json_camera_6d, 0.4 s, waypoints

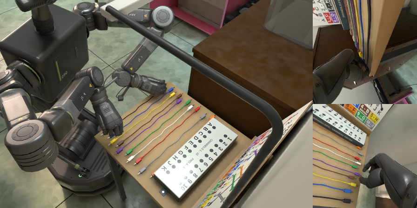R -148 97 931, 0 62 79, 57 65 -51, 8, tips 15 30 125, 15 63 125, 6 44 74, -10 40 66, -21 39 59. L 26 -81 1194, 52 -19 83, -76 -55 35, 0, tips 15 -38 124, 15 -60 126, 7 -44 72, -10 -40 64, -21 -39 58. Base. Camera 900, 0 -62 -79
{"right": {"position": [-0.148, 0.097, 0.931], "rotation": [0.823, -0.447, 0.351, 0.569, 0.648, -0.507], "gripper": 0.008, "thumb": [0.015, 0.030, 0.125], "index": [0.015, 0.063, 0.125], "middle": [0.006, 0.044, 0.074], "ring": [-0.010, 0.040, 0.066], "little": [-0.021, 0.039, 0.059]}, "left": {"position": [0.026, -0.081, 1.194], "rotation": [-0.388, 0.813, 0.434, -0.759, -0.549, 0.350], "gripper": 0.000, "thumb": [0.015, -0.038, 0.124], "index": [0.015, -0.060, 0.126], "middle": [0.007, -0.044, 0.072], "ring": [-0.010, -0.040, 0.064], "little": [-0.021, -0.039, 0.058]}, "base": [0.000, 0.000, 0.000]}

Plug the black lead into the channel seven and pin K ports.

{"right": {"position": [-0.148, 0.097, 0.931], "rotation": [0.823, -0.447, 0.351, 0.569, 0.648, -0.507], "gripper": 0.008, "thumb": [0.015, 0.030, 0.124], "index": [0.016, 0.063, 0.125], "middle": [0.006, 0.043, 0.074], "ring": [-0.010, 0.040, 0.067], "little": [-0.021, 0.039, 0.059]}, "left": {"position": [0.019, -0.092, 1.178], "rotation": [-0.480, 0.831, 0.282, -0.754, -0.555, 0.351], "gripper": 0.000, "thumb": [0.016, -0.052, 0.120], "index": [0.018, -0.043, 0.120], "middle": [0.007, -0.044, 0.068], "ring": [-0.010, -0.040, 0.059], "little": [-0.021, -0.039, 0.055]}, "base": [0.000, 0.000, 0.000]}
